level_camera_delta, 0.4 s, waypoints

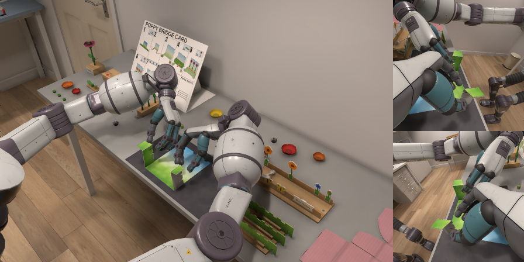R -74 837 843, -46 70 -54, -70 8 71, 34, tips 21 30 154, 30 85 155, 6 85 154. L -183 835 951, -50 72 -48, -71 -2 71, 34, tips 22 -31 153, 30 -85 154, 6 -85 154. Base. Camera 922, -3 64 77, 100 4 0

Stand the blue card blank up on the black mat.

R484523481499500499486t501511498i500491499m500495499 L484525483502499501489t500494500i500505500m500505500 B500500500
